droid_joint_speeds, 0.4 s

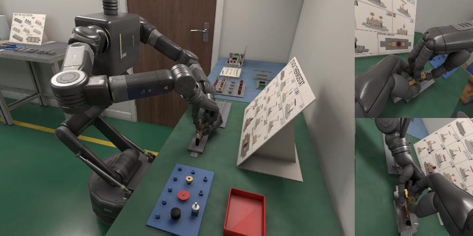R joints 70 62 -66 97 91 -59 -20, 511 -270 67, -1 0 -100, 65 76 -1, 14, tips 15 29 125, 24 57 126, 6 60 126, -10 40 66, -21 39 59. L joints 67 -1 -83 61 91 -17 41, 513 -266 34, -32 -82 -47, -93 36 0, 6, tips 15 -32 124, 15 -61 125, 7 -44 65, -10 -42 57, -21 -41 52. Torso joints 253. Base. Camera 628 -962 491, -25 83 -50, 95 30 1

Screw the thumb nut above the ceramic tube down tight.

[-0.03, -0.05, -0.06, 0.52, -1.41, -0.41, 2.47, 1.00, 0.001, 0.017, -0.005, -0.001, 0.003, -0.005, 0.000, -0.012, -0.005, 0.000, 0.000, -0.008, -0.001, 0.000, -0.008, 0.00, 0.00, 0.00, 0.00, 0.01, 0.00, -0.01, 1.00, 0.000, 0.000, 0.000, 0.000, 0.000, 0.000, 0.000, 0.000, 0.000, 0.000, 0.000, 0.000, 0.000, 0.000, 0.000, 0.000, 0.000, 0.000, 0.000]
